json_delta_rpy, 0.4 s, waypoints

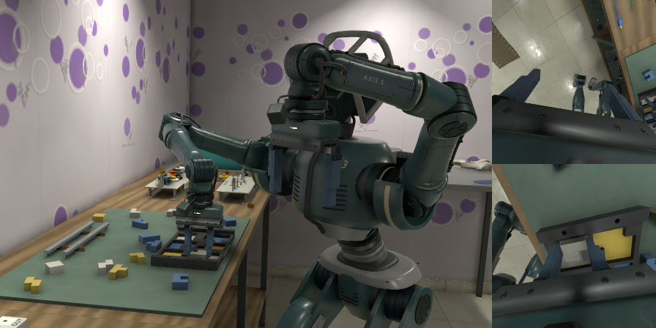R 360 -176 46, 0 -1 -100, 66 -75 1, 41. L 501 293 306, 0 0 -100, 0 -100 0, 110. Base. Camera 1152 890 499, -65 -74 -17, -75 66 3

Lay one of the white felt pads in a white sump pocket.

{"right": {"position": {"x": 0.9, "y": 0.1, "z": -6.1}, "grip": 0.34}, "base": {"forward": 0.1, "left": 0.0, "turn_left": 0.0}}
